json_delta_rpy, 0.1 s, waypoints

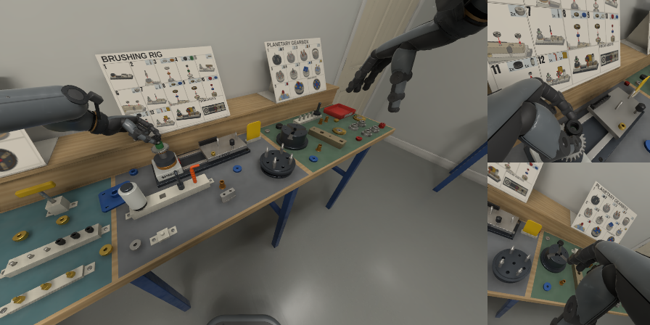R 510 -291 1209, 0 0 -100, 99 17 0, 96, tips 17 -13 122, 29 106 123, 6 107 125, -18 107 121. L 614 315 1025, 1 -71 -71, -98 -15 14, 11, tips 16 -27 123, 25 -65 125, 6 -44 66, -13 -41 58. Base. Head 0 42. Camera 134 0 1342, 74 0 -67, 0 -100 0

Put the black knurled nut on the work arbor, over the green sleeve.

{"right": {"position": {"x": 0.1, "y": 0.0, "z": 0.6}, "rotation": {"roll": 0.0, "pitch": 0.5, "yaw": -0.6}}, "left": {"position": {"x": 0.1, "y": 0.0, "z": 5.8}, "rotation": {"roll": 0.3, "pitch": -0.3, "yaw": -0.2}, "grip": 0.00, "thumb": {"thumb_x": 3.4, "thumb_y": -14.0, "thumb_z": -3.3}, "index": {"index_x": -0.9, "index_y": 12.6, "index_z": -4.7}, "middle": {"middle_x": 0.0, "middle_y": -1.0, "middle_z": -2.0}, "ring": {"ring_x": 0.1, "ring_y": -0.2, "ring_z": -0.5}}, "head": {"pan": 0.9, "tilt": 0.0}}
